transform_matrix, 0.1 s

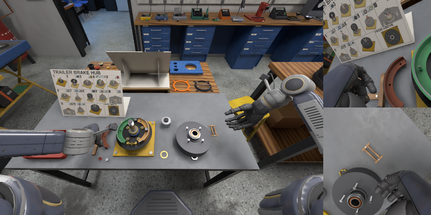R 430 -299 226, -5 90 -43, 8 -43 -90, 64, tips 15 8 124, 21 86 126, 4 86 125, -12 86 122, -28 89 109. L 373 292 127, -1 2 -100, -88 -48 0, 13, tips 17 -27 106, 18 -67 107, 6 -43 74, -10 -40 65, -21 -39 59. Base. Head 0 50. Camera 110 0 678, 64 0 -77, 0 -100 0
right matrix: 0.996 0.076 -0.046 0.430 0.074 -0.431 0.899 -0.299 0.048 -0.899 -0.435 0.226; gripper: 0.064; thumb: 0.015 0.008 0.124; index: 0.021 0.086 0.126; middle: 0.004 0.086 0.125; ring: -0.012 0.086 0.122; little: -0.028 0.089 0.109
left matrix: 0.476 -0.879 -0.007 0.373 -0.879 -0.476 0.017 0.292 -0.019 -0.002 -1.000 0.127; gripper: 0.013; thumb: 0.017 -0.027 0.106; index: 0.018 -0.067 0.107; middle: 0.006 -0.043 0.074; ring: -0.010 -0.040 0.065; little: -0.021 -0.039 0.059
base: 0.000 0.000 0.000
head: -0.001 0.871

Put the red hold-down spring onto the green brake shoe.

right matrix: 0.996 0.074 -0.045 0.430 0.073 -0.430 0.900 -0.299 0.048 -0.900 -0.434 0.226; middle: 0.004 0.087 0.125
left matrix: 0.332 -0.943 -0.007 0.355 -0.943 -0.332 0.011 0.303 -0.012 0.003 -1.000 0.113; thumb: 0.017 -0.026 0.106; index: 0.017 -0.065 0.108; ring: -0.011 -0.040 0.066; little: -0.021 -0.038 0.060
